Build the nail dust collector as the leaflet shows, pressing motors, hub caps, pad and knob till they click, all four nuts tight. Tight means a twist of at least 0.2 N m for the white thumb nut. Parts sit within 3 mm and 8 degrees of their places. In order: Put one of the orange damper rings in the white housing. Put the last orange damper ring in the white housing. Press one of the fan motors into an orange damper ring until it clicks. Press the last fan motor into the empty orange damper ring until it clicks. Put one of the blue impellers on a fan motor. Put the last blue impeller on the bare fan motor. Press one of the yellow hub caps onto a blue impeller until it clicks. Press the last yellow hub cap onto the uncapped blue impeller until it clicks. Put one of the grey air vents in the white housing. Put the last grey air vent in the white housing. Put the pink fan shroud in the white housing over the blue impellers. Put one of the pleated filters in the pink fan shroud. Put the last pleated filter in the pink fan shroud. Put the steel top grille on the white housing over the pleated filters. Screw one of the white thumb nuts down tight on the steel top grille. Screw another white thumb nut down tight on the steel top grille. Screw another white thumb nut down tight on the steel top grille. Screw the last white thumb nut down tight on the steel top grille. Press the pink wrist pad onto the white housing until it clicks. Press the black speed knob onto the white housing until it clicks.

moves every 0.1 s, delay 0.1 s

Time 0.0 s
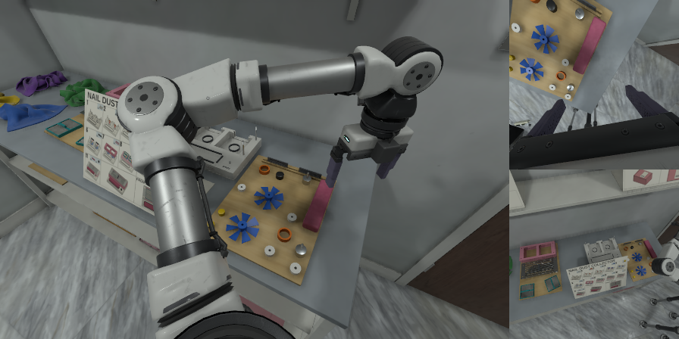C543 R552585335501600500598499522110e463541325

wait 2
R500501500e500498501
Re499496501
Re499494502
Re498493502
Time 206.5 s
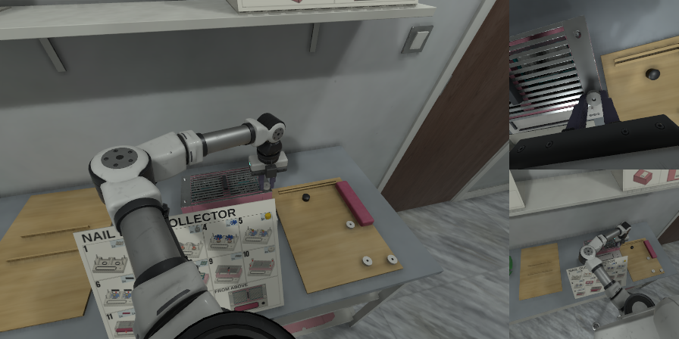C543 R507641379500600499598501522024e441568320

R501500501501511500500
R502500501500509500500
R502500501500506500500
hold
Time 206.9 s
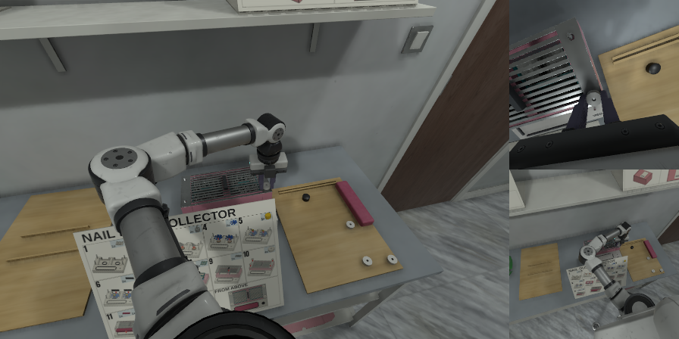C543 R507641379499600499599501511024e441568320

hold
R501500501501502499511
hold
hold
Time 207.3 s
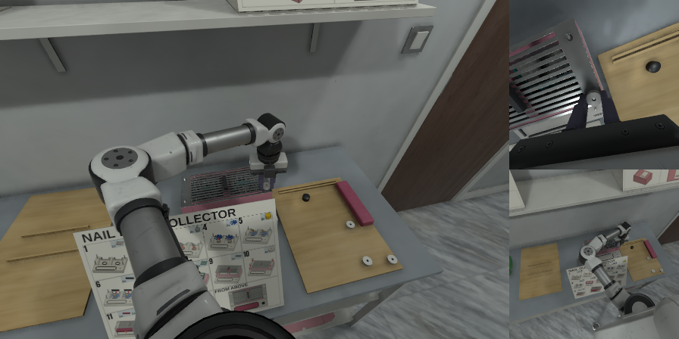C543 R507641379500600500600500509024e441568320

hold
R501500501500501500500
hold
hold
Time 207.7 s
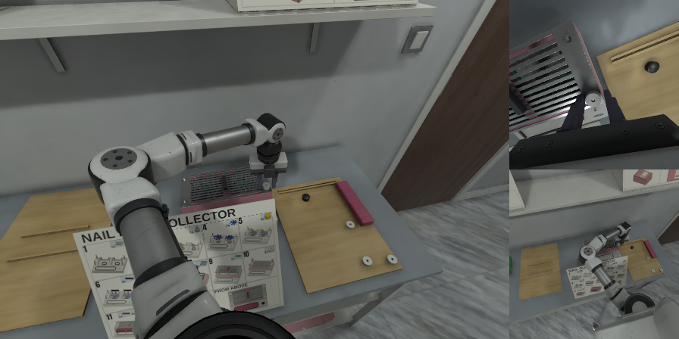C543 R508640380500600500600500508035e441568320

hold
R500490499
R502481499500499500500
R508477497500494500500
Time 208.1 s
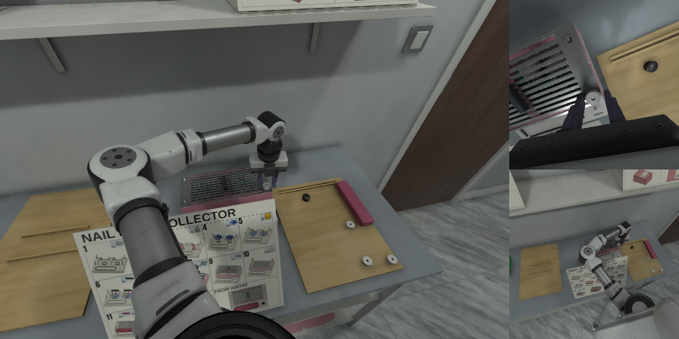C543 R508637379500600500600500509035e441566320

R514481494500488500503
R519490491500483500500
R521500490500481500500
R522505490499481500500
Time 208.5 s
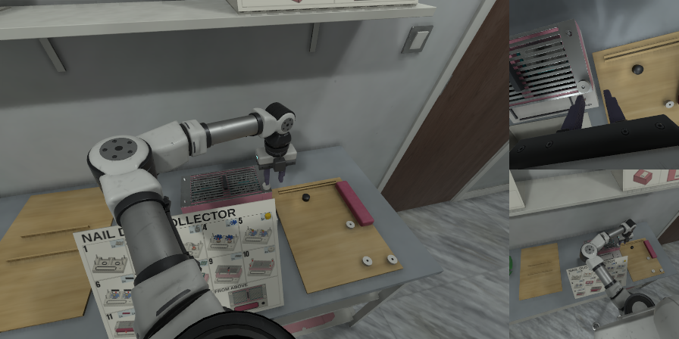C543 R514632377500600500596500527035e443563321

R522505489499481500500
R522504489500481500500
R522504488500481500500
R521505488500481500500
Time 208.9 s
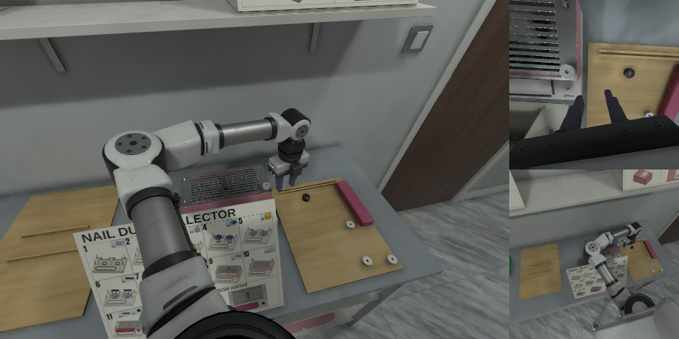C543 R524634372500600500584500555038e448563324

R521505487500481500500
R520505486500481500500
R519505485500481500500
R519505485500481500500
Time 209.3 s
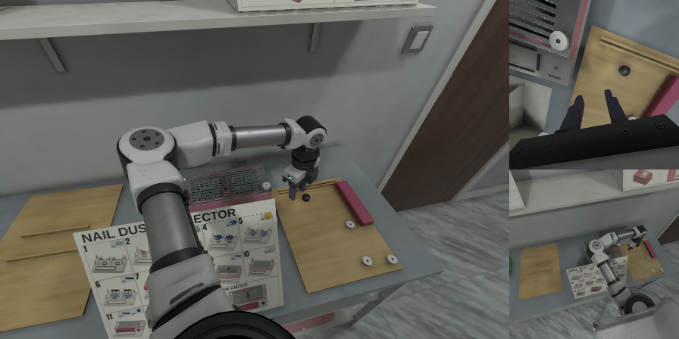C543 R532636367500600500568500573038e452563326

R519504485500481500500
R519504485500482500500
R518505485500481500500e510502505
R518505483500481500500e510504505
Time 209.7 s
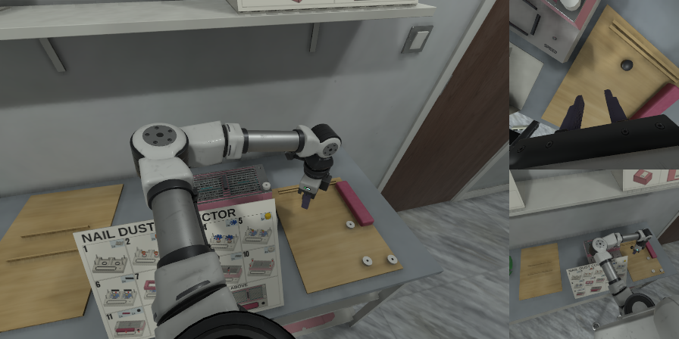C543 R540638361500600500546500589038e456562328

R518505483500481500500
R518504483500481500500
R518504484500481500500
R518505484500481500500
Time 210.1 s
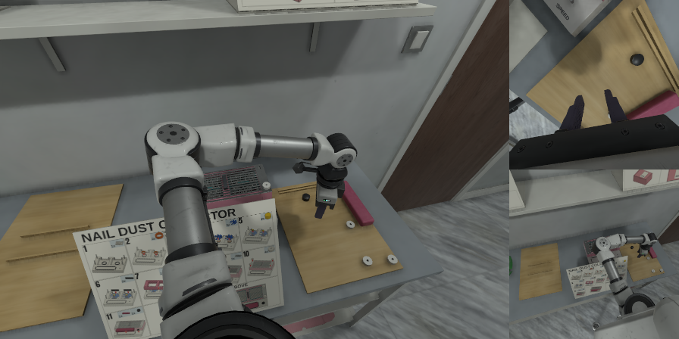C543 R548640353500600500516500599038e463563331

R518505484500481500500
R518505483500481500500
R518504483500481500500
R518504483500481500500
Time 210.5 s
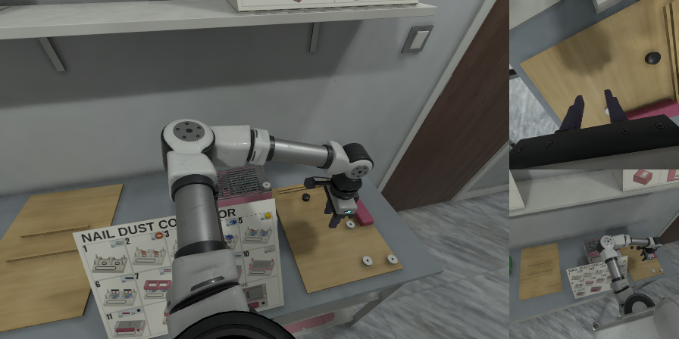C543 R556642346500600500488500599038e469563333

R518505483500481500500
R517505483500481500500
R518505483500481500500
R518504484500481500500
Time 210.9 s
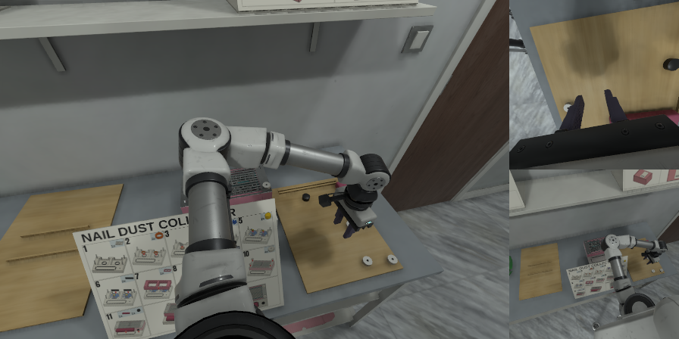C543 R564644339500600500462500592038e476563335

R518505484500481500500
R518505483500481500500
R518505483500481500500
R517504484500481500500
